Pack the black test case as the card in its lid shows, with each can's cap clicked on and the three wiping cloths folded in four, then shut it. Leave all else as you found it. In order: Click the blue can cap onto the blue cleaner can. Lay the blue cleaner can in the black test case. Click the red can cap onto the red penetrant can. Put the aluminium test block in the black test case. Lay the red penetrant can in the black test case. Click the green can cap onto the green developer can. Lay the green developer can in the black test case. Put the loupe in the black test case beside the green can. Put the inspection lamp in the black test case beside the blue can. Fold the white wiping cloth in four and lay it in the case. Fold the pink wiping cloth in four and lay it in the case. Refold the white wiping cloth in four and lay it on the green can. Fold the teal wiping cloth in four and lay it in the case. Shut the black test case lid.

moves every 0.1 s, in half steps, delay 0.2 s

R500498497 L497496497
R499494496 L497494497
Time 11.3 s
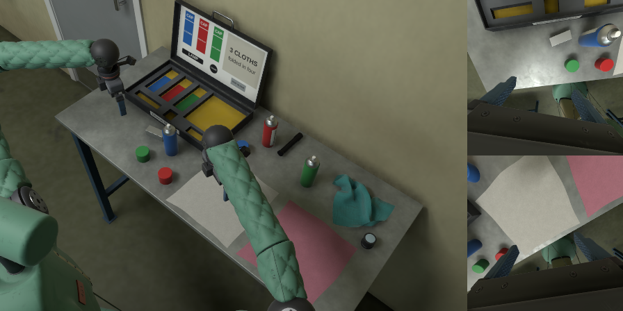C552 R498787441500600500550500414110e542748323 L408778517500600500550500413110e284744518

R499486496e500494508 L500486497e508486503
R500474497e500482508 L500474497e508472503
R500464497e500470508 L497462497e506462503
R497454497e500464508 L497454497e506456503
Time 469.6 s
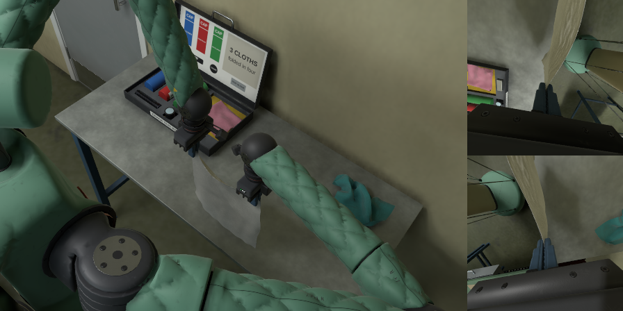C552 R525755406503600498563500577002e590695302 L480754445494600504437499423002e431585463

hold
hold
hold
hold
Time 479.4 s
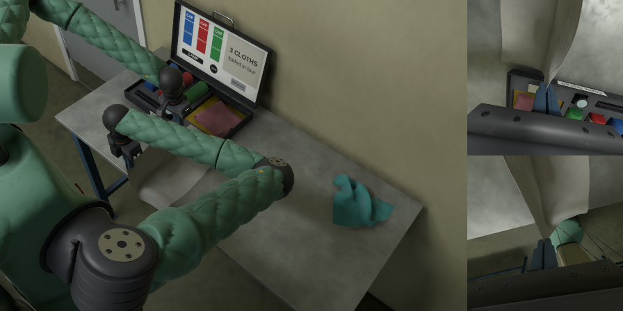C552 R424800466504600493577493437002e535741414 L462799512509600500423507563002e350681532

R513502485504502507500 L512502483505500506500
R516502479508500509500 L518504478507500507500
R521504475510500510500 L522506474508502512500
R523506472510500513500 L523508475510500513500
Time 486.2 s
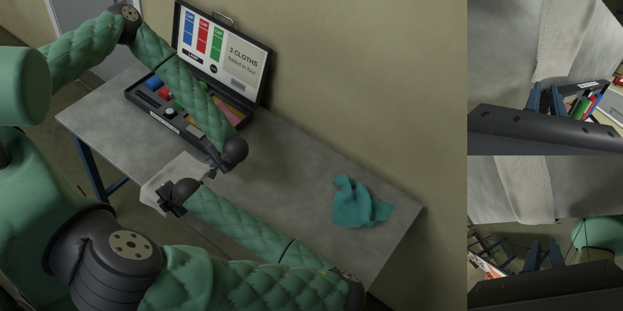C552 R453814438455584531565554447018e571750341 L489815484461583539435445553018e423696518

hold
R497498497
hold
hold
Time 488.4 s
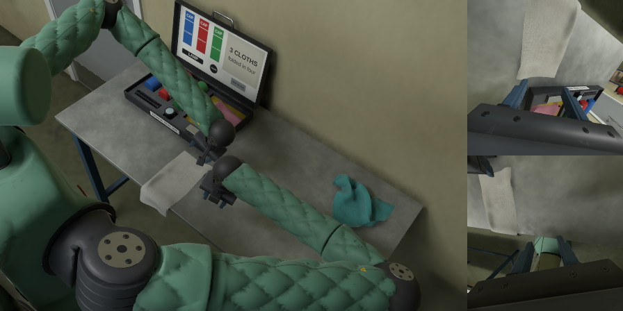C552 R501793429483597514590521462046e588712326 L480802485466588532428453551066e408687525

R601490493495498494500 L479474504496496496500
R602490495495498491500 L479474504496496496500
R599488494495498491500 L480474502499496496500
R602488495495498491500 L479474501499496496500
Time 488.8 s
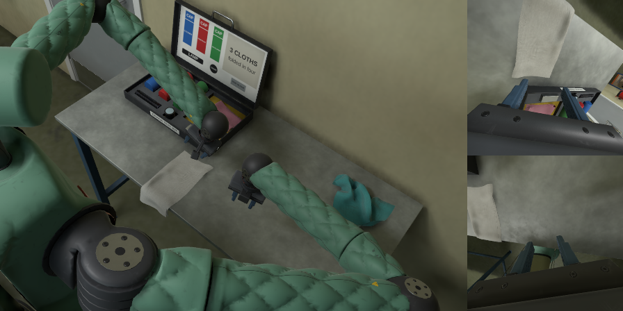C552 R523791428487599510592516463046e590705316 L476797486468590528425457550066e400684528

R603490493495498491500e502476479 L477474502499494496500
R599490494496496493500e502476484 L477474502496494496500
R599488494496496493500 L479474504496496496500
R603488493495498491500 L479474504496496496500
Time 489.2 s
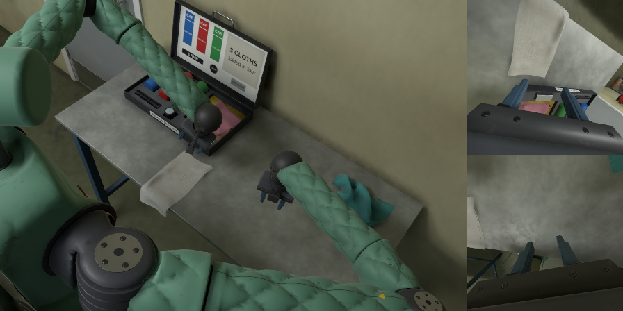C552 R545790427492599507593510465046e590699309 L472792486470592526421461548066e393681529

R601488493495498491500 L477474502499496496500
R601488493495498491500 L480474502499496496500
R591490494496498493500e501492504 L480476502496496496500
R578492495497498494500e503488509 L483480502
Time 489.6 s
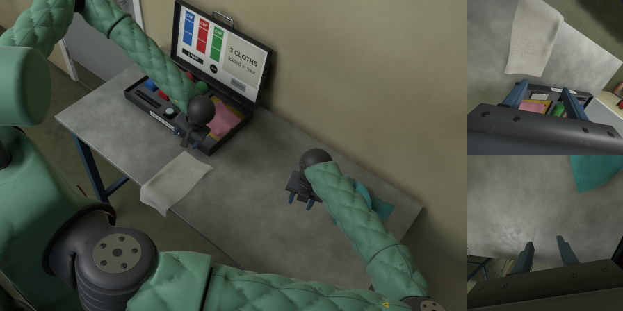C552 R567788425497600503594504466046e590696304 L468787487472593524419464546066e386679531

R560492496496498496500e502494514 L486484502497498497500
R540492498 L489488500
R517496498
R504496499500500497500
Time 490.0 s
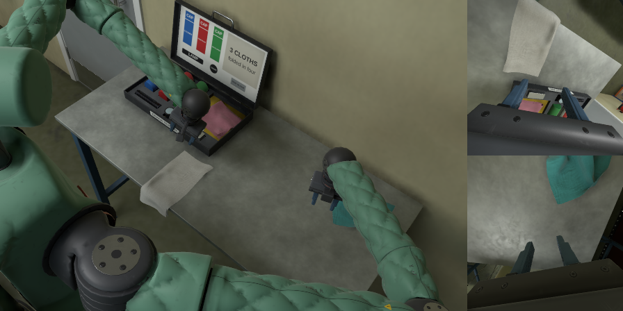C552 R581787425499600500595501467046e590694303 L466784487474594521418467546066e381677532

hold
hold
hold
hold
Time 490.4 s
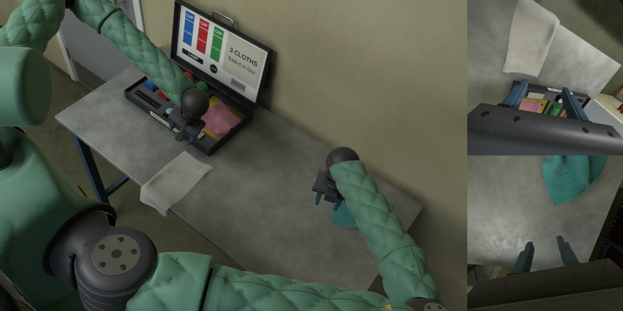C552 R582787425500600500595500467046e590694303 L465784487474594521418467546066e380677532

hold
R496496501
hold
R497496500
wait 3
L499500496499500499500e510502499
L499506490496500498500e508502500
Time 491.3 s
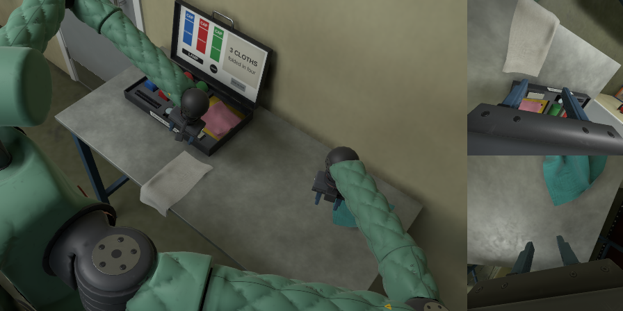C552 R582787425500600500595500467046e590694303 L465784487474594521418467546066e381677532

L499512484492500497500e506510500
L501518477489500494500e503520500
L502524470485500492500e499524501
L501528463482502492500e500532500
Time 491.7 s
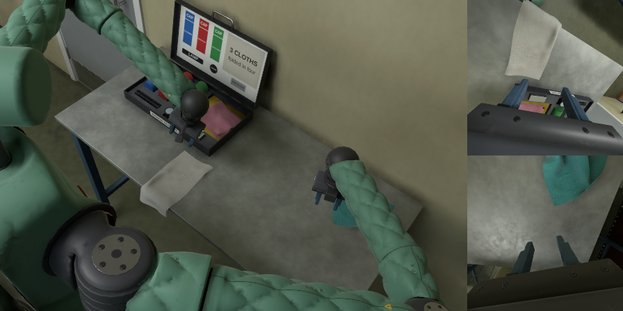C552 R582786425500600500595500467046e590694303 L466787484476596516417471547066e380678532

L503532456478502491500e496532501
L504534449473500489500e497534500
L507536446472498488500e493536501
L509538439469498485500e492544500
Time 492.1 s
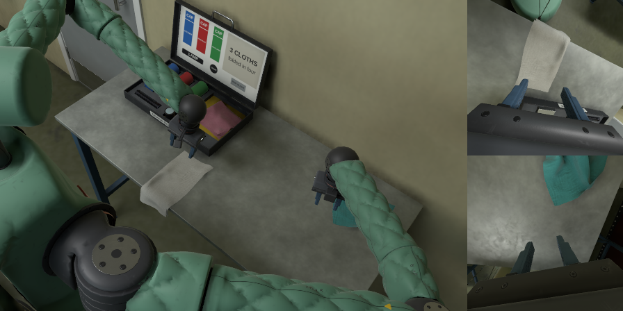C552 R582786425500600500595500467046e590694303 L467793475482598501416484552066e379684532

L510536432467498482500e492550497
L515532428465496481500e487550498
L516532427465494478500e487556495
L518528426464492476500e482558495
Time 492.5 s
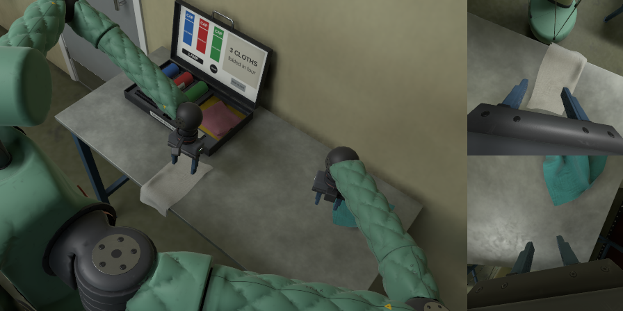C552 R582786425500600500595500467046e590694303 L470802462493597478414506551066e376692532

L522524424461488473500e480558494
L525520430463486472500e482556492
L527514433464484471500e478560491
L529510437463480469500e473562489
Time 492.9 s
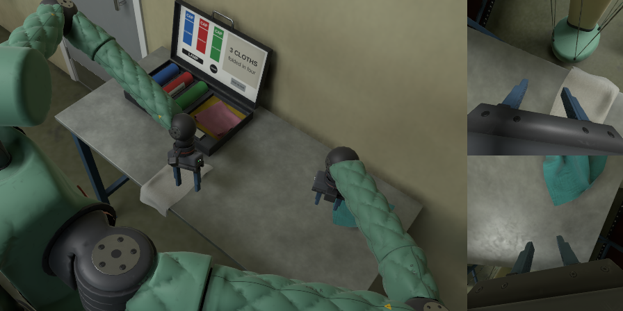C552 R582787425500600500595500467046e590694303 L475807446512587453414533539066e371703531

L531508446464476468500e469566488
L532504459468472469500e468564486
L532502467471468469500e465566483
L530500480474466470500e462566481
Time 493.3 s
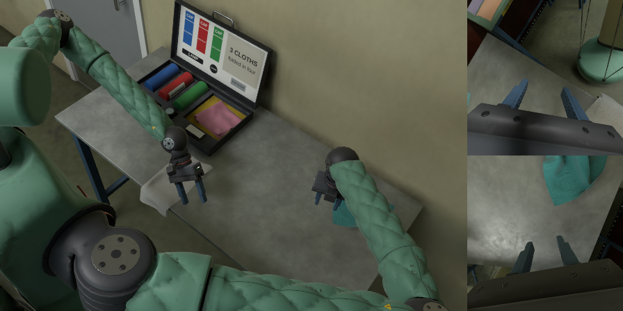C552 R582787425500600500595500467046e590694303 L482810435539568438420558514066e365715529

L529502492477462470500e458568479
L523504503480458470500e455570476
L514504509487458471500e453570473
L503500506492460471500e451566472
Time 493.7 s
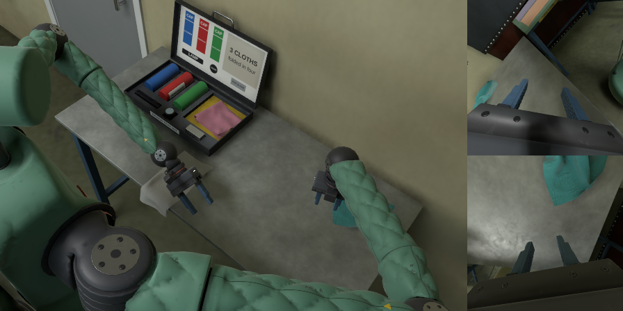C552 R582787425500600500595500467046e590694303 L488810433567546442435574483066e359725526

L492490500498462469500e456558473
L482486498501462472500e456554473
L474486502504462475500e461548476
L469488510506462478500e465540478
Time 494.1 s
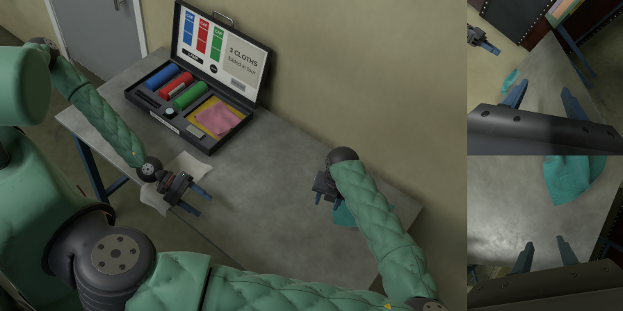C552 R582787425500600500595500467046e590694303 L488810434588528463458584466066e350735521

L461492514508460482500e468536478
L457494519509460486500e471532478
L448498521512458489500e469530479
L444498525513460493500e471526481
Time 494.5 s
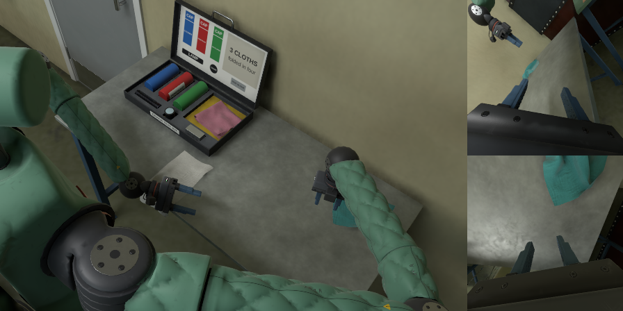C552 R582786425500600500595500467046e590694303 L480808437598517491480590462066e342743516

L440500527513460496500e472524482
L436502525513462499500e475522482
L433502522511462503500e477522481
L431502521511464503500e477520481
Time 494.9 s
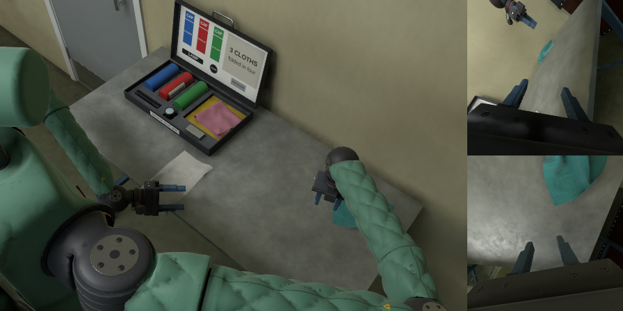C552 R582787425500600500595500467046e590694303 L468809443597514521494594467066e335748512

L429504521511466506500e478516482
L429504521511466509500e479516484
L430502516511468509500e481516485
L432502512510472510500e483512485
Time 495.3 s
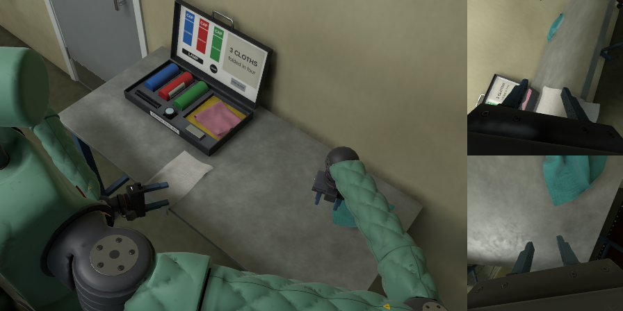C552 R582787425500600500595500467046e590694303 L453810447588516546496596474066e329752508

L435500509510474510500e485510487
L439502508510476510500e486510488
L442502508508478512500e486510488
L446500507507480510500e488506490
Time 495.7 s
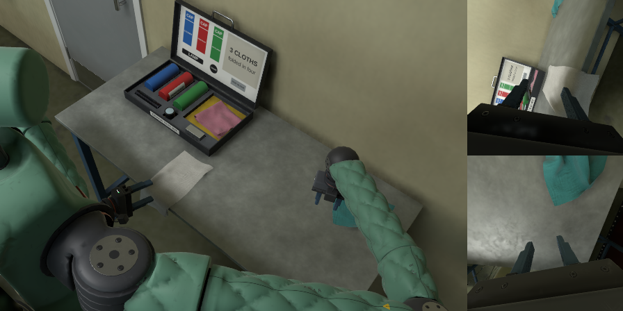C552 R582787425500600500595500467046e590694303 L440810450576518563494598480066e324754505

L453498503505482509500e490506493
L460498502504486507500e495504494
L466498502504488507500e494504497
L474498502504492504500e496500498
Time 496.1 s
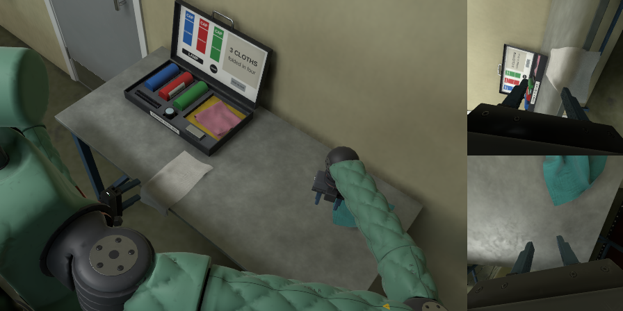C552 R582787425500600500595500467046e590694303 L430811451566520572489598483066e321756503

L482498501503494503500
L489498500
hold
hold
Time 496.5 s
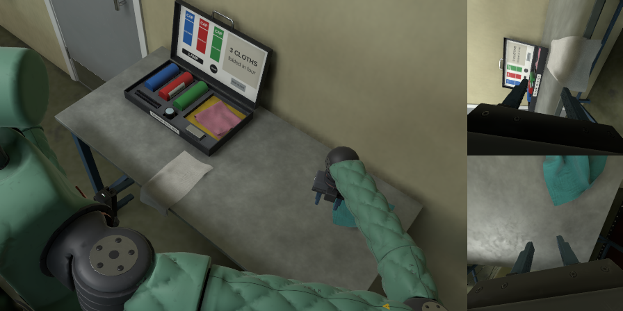C552 R582787425500600500595500467046e590694303 L426811451562521576487598484066e320756502

L499500499
L500506497e500506494
L503514494501500499500e495516486
L506524492504500496500e495526477
L510532490506500495500e502532476
